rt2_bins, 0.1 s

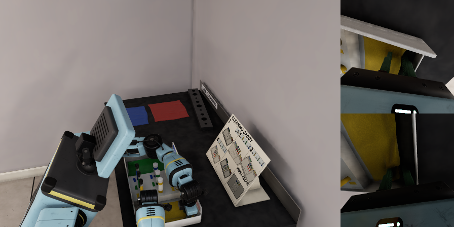R 371 -43 26, -5 23 -97, 22 -95 -23, 28. L 548 -8 26, -5 22 -97, 21 -95 -23, 28. Base. Camera 448 -1026 1216, 3 85 -53, 100 -4 -2

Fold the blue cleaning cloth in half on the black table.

0 128 128 130 128 128 128 191 128 127 130 127 128 128 190 128 128 128
